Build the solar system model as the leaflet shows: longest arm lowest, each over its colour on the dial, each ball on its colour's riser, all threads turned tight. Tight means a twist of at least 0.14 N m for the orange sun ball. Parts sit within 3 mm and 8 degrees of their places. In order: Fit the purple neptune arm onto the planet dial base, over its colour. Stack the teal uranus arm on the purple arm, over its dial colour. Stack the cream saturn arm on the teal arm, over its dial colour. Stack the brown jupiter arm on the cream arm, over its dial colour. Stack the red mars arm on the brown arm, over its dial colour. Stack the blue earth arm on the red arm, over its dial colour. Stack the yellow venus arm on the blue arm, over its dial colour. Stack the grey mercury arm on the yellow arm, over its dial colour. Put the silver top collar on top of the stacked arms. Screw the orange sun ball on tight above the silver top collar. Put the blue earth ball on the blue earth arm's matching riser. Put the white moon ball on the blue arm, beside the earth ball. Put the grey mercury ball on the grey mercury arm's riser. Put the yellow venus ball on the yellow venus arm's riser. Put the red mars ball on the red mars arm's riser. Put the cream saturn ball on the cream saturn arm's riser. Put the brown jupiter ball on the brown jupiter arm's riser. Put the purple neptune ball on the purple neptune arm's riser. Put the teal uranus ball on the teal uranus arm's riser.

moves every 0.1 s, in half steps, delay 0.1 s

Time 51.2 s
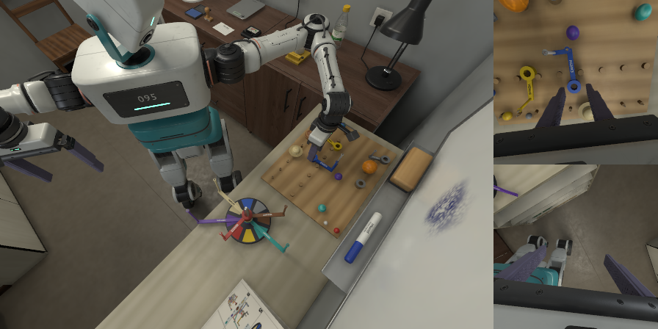C562 R376631315500600500402500480128e305586326 L555686359499600500436499423046e548613434

hold
hold
L499506498
L499514498500502500500
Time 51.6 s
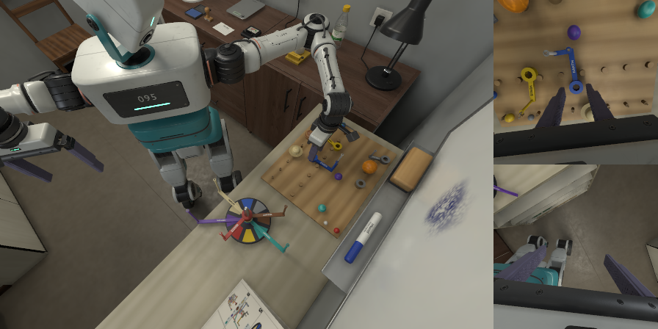C562 R376631315500600500402500480128e305586326 L555687360500600500435500424046e548613434

L498526501
L498532501
L500526500
L500518500499500498460
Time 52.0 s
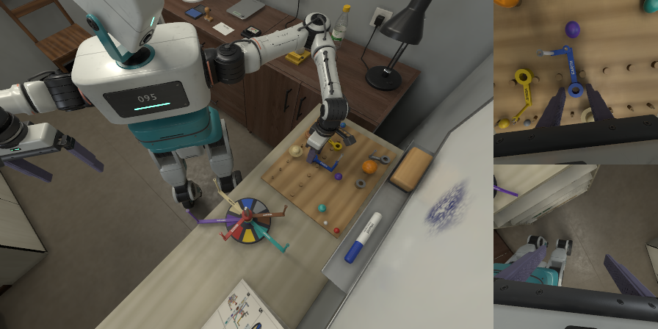C562 R376631315500600500402500480128e305586326 L555692360500600500434500425046e548612433

L500508500499500498460
L500502500500500500460e497506504
hold
L500500500500500500460
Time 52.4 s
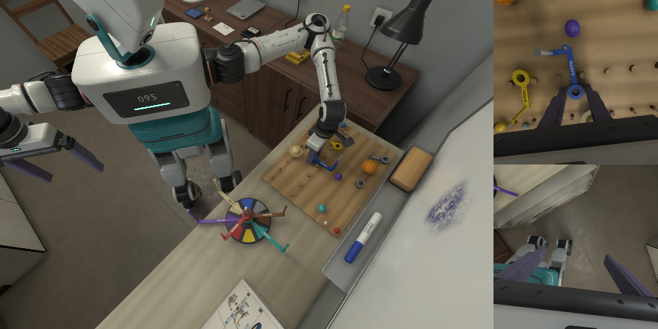C562 R376631315500600500402500480128e305586326 L555694360500600500434500425034e548613433

L500500500500500500490
L499496498500498500490
L495482496500496500490
L487464489500488500500
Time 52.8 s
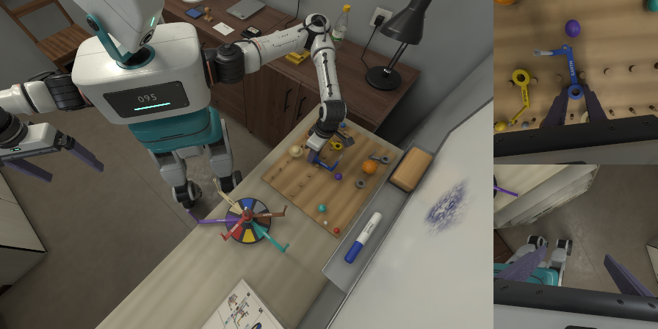C562 R376631315500600500402500480128e305586326 L555694359500600500435500424033e548613433

L464444467500464500500
L442430445500440500500
L430432431500426500500
L422438426501420502500
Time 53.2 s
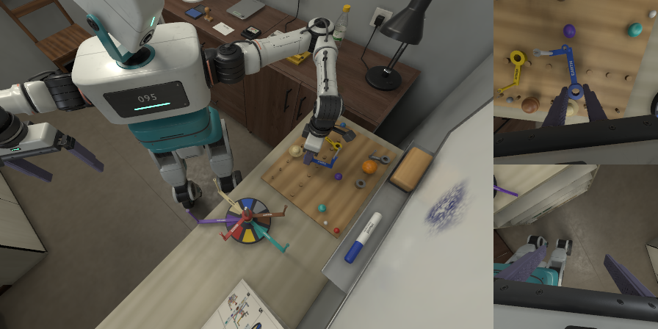C562 R376631315500600500402500480128e305586326 L546680350501600499464500407033e551613428

L420446425501416502500
L421450424500416500500
L420452422498416501500e510482386
L420456422499416503500e501474386
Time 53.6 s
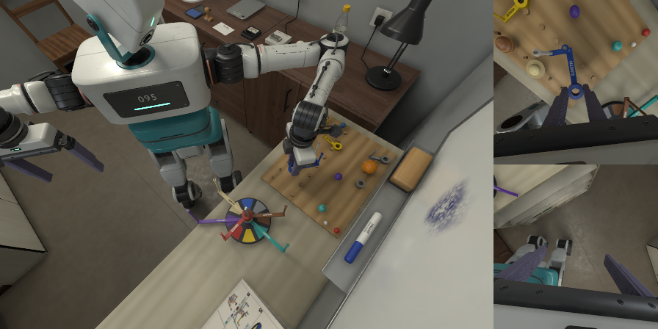C562 R376631315500600500402500480128e305586326 L528668334501600500526500403033e557611405

L421460424499416503500
L421462424500414500500
L420464425500414500500
L420468425498416501500
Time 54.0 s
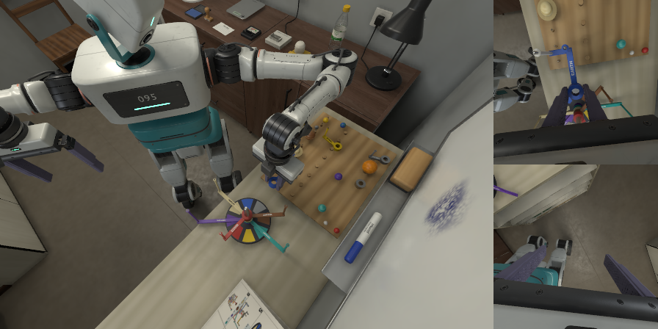C562 R376631315500600500402500480128e305586326 L510659317501600501579500439033e555605378

L422472426498418501500e454466404
L428480432498424501500
L448492448498444501500
L467504468498464501500
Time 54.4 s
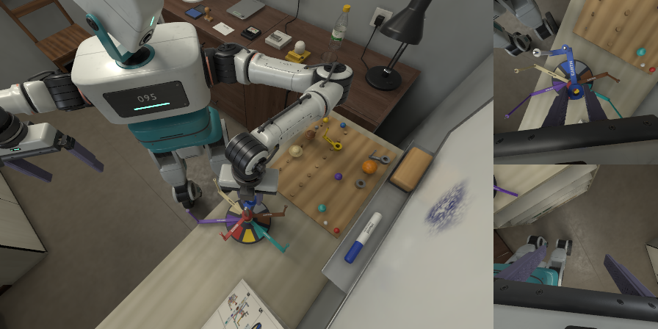C562 R376631315500600500402500480128e305586326 L494654301500600501600500493033e545598356

L485506485498482501500
hold
hold
hold
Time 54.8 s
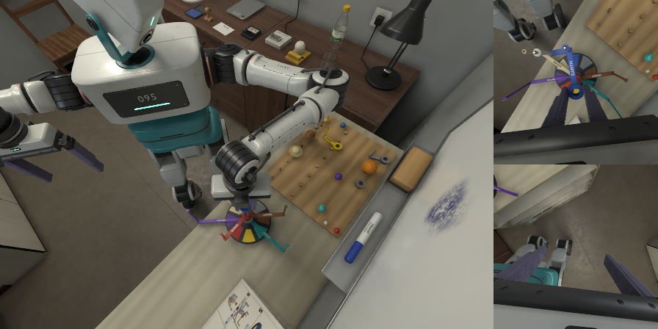C562 R376631315500600500402500480128e305586326 L491655298500600500600500504033e542598352

L503514501
L503528501
L503536501500502500500
L501544502
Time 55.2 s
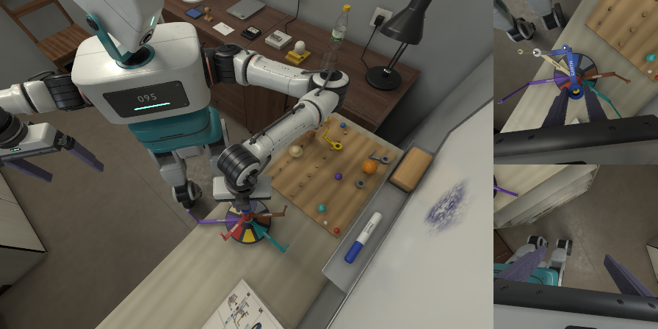C562 R376631315500600500402500480128e305586326 L491658298500600500600500504033e543599352

L500556500
L500564500
L500554500e503516501
L500536500
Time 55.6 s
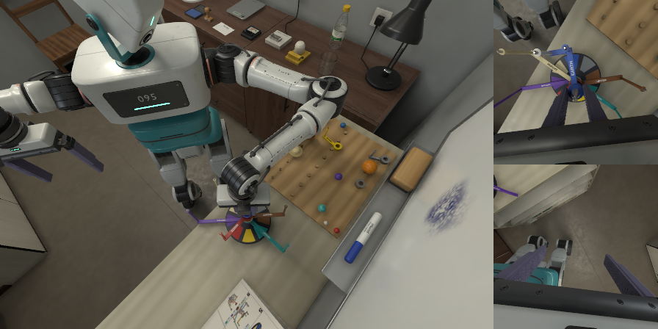C562 R376631315500600500402500480128e305586326 L491671298500600500600500503033e543605352

L500516500
hold
hold
L500502500500500500510
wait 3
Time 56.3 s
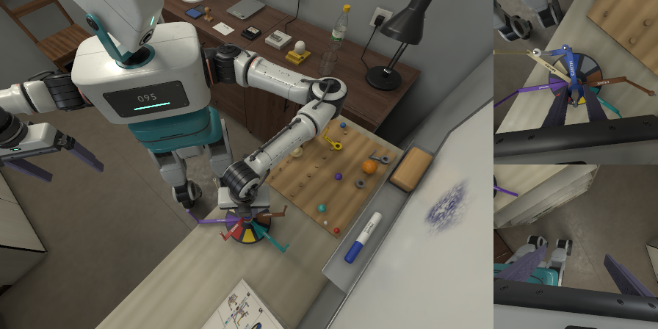C562 R376631315500600500402500480128e305586326 L491674298500600500600500503033e544606352

hold
hold
L500490500
L500474500
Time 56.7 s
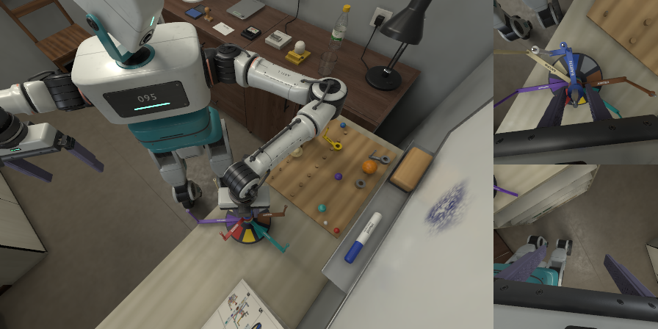C562 R376631315500600500402500480128e305586326 L491675298500600500600500503043e544606352

L502446499
L503416501500500500503
L517410516500506500500
L544426536500514500500
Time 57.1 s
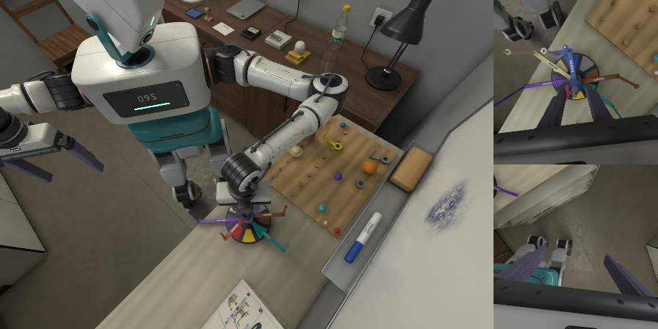C562 R376631315500600500402500480128e305586326 L492663298500600500600500503043e543602353

L570454556500520500500e538490573
L585480571502524499500e544502592
L593500578502526499500
L595512577502528499500
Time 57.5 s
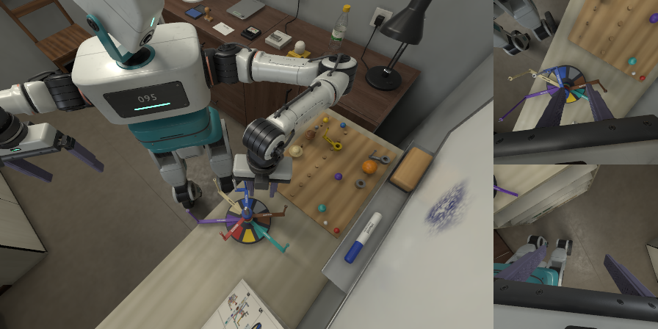C562 R376631315500600500402500480128e305586326 L505652310500600499599500489046e551600368

L595522577502528499500
L593526578502528499500
L592530576502528499500
L591534574502528499500
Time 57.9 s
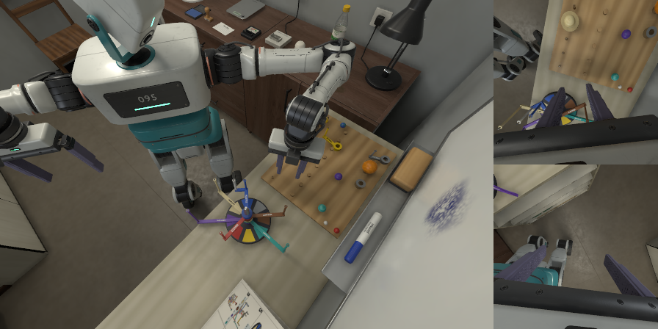C562 R376631315500600500402500480128e305586326 L524655325500600499596500471046e557607393

L591536574502528499500
L591538574502528499500
L590540572501526497500
L590542572501526497500e471520578
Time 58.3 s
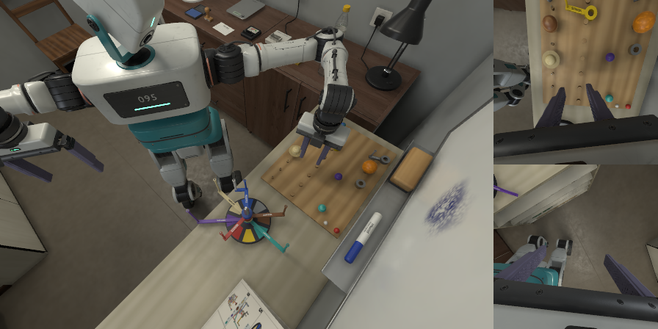C562 R376631315500600500402500480128e305586326 L546664343499600500586501449046e555613416

L587544571499528498500
L586546570499528498500
L586550570502526499500
L582552565502524499500
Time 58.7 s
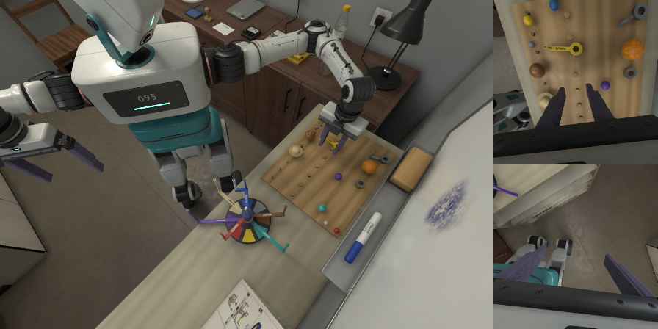C562 R376631315500600500402500480128e305586326 L564672357499600499575500434046e549616432

L564546552501520497500e485508524
L540536533499514498500
L522522516
L508508507501502497500
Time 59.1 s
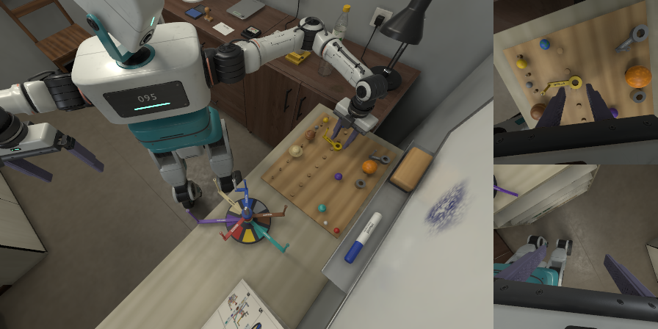C562 R376631315500600500402500480128e305586326 L579683370499600500563501423046e546617437

hold
L499500498
hold
L499504498
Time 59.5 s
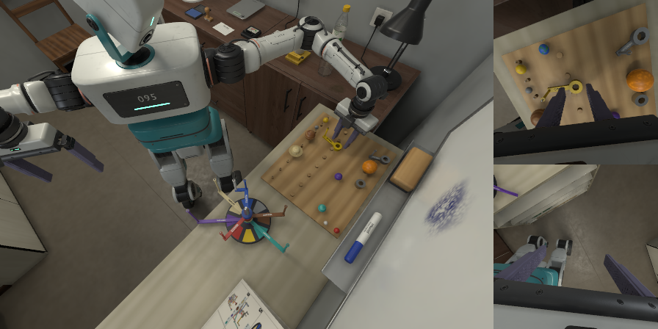C562 R376631315500600500402500480128e305586326 L581685372500600500562500421046e545617438

L499508498500498500500
L499518498
L497530499
L497530499
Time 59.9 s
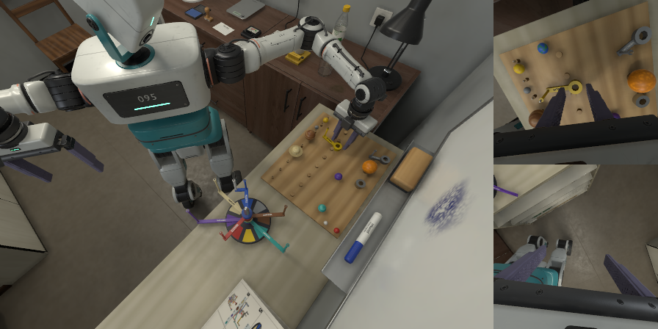C562 R376631315500600500402500480128e305586326 L581687371500600500562500422046e545617438

L499522498
L500512500500498500460
L500504500500498500460
L500500500500500500460
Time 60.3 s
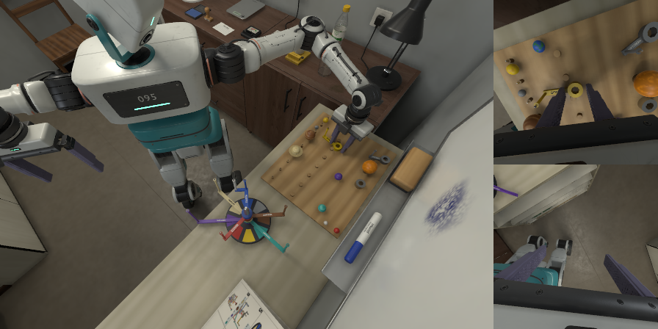C562 R376631315500600500402500480128e305586326 L581692371500600500563500422046e546616437

L500500500
L500500500500500500490
L500500500500500500490
L500490500500500500490
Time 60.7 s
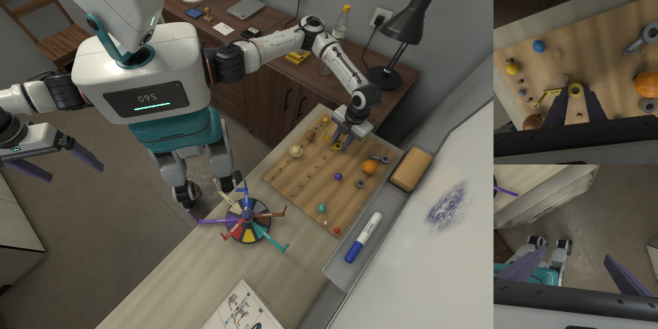C562 R376631315500600500402500480128e305586326 L581692371500600500563500422033e546616437

L500474500
L488458490500490500500
L465444473500472500500e503506494
R500500500 L441438452500454500500
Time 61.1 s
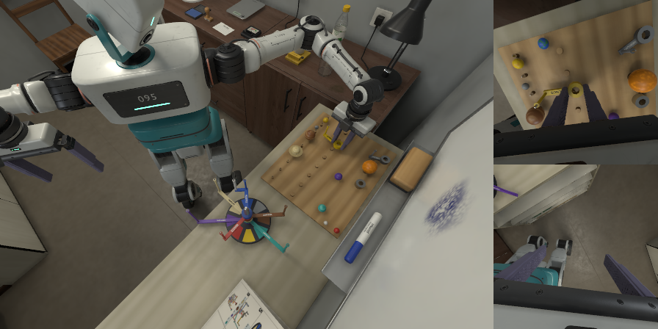C562 R376631315500600500402500480128e305586326 L580687370500600500565500424033e546616437

L424442438500440500500
L415448429501434502500
L412454427499430503500
L410460428499428503500
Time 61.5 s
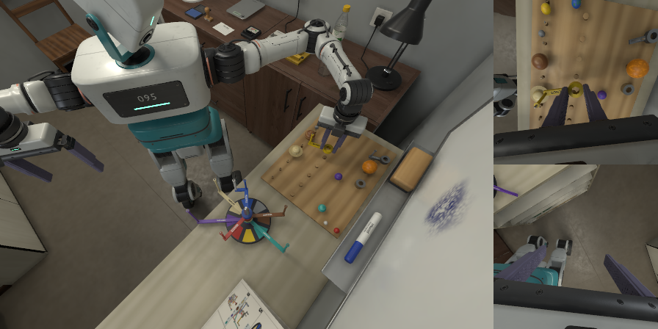C562 R376631315500600500402500480128e305586326 L564674358501600500591499458033e549616431

L410462428499426503500
L410464423499426503500
L408466424499426503500
L408468424499424503500
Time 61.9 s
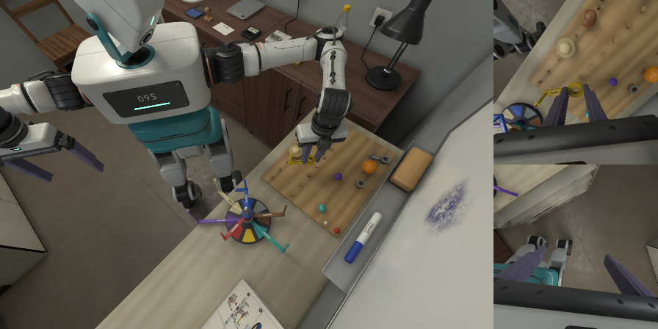C562 R376631315500600500402500480128e305586326 L542664339501600500598499519033e555612414

L408468424498424501500
L408470424500424500500e499468390
L408472424498424501500e487462389
L408474424498424501500e476462390
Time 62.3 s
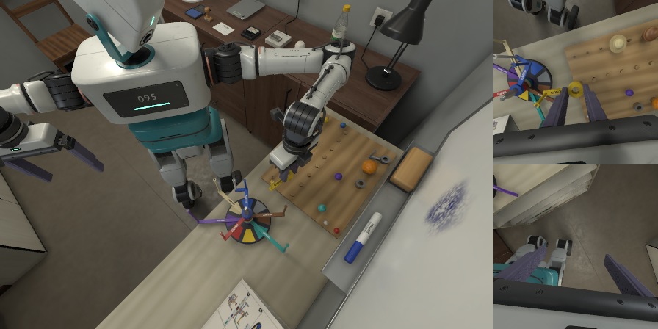C562 R376631315500600500402500480128e305586326 L521657323501600501572499570033e557606389

L406478425499424503500
L408480424498426501500
L412484427498428501500
L427494439496440502500
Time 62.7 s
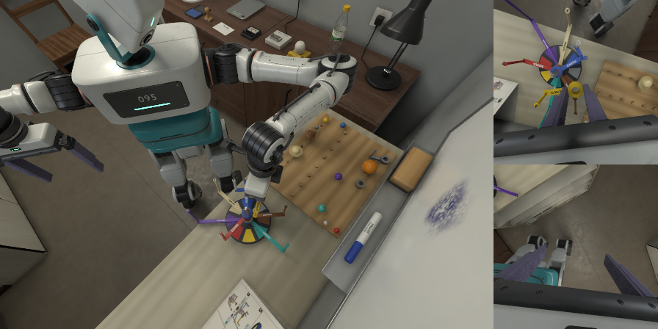C562 R376631315500600500402500480128e305586326 L501653306501600501523499597033e549598364

L452504460496460502500
L475508479498478501500
L491504491498490501500
hold
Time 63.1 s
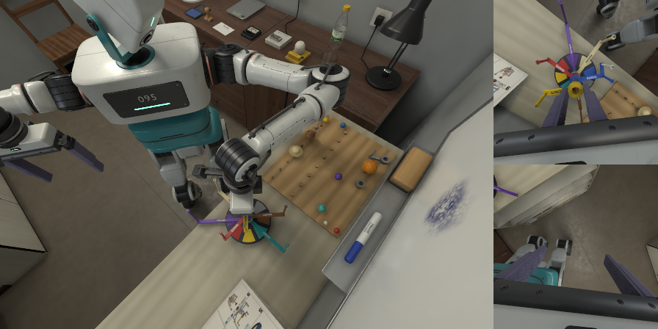C562 R376631315500600500402500480128e305586326 L491653298500600501496499600033e542596352

hold
L503512501500498500500
L503524501
L503532501
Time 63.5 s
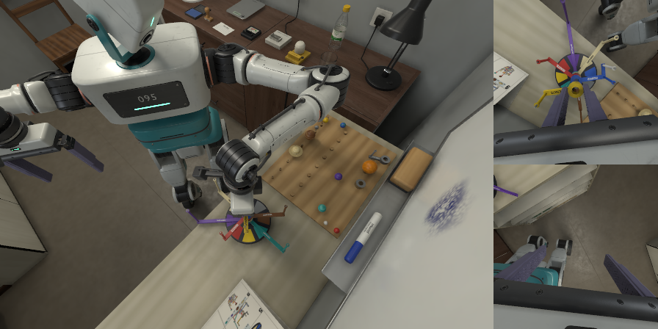C562 R376631315500600500402500480128e305586326 L491655298500600500494500600033e542597352

L502538499
L500546500
L500550500e503512501
L500542500e504510503
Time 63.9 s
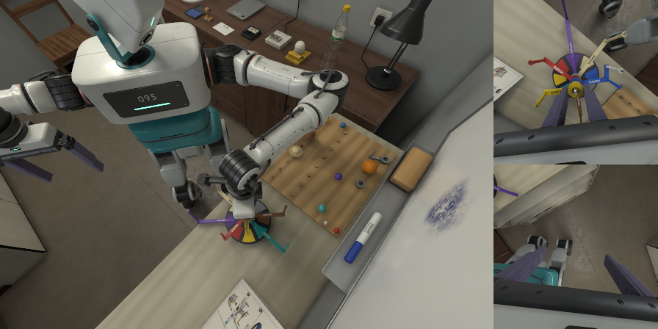C562 R376631315500600500402500480128e305586326 L491664298500600500494500600033e543600352

L500528500
L500514500
L500504500
hold
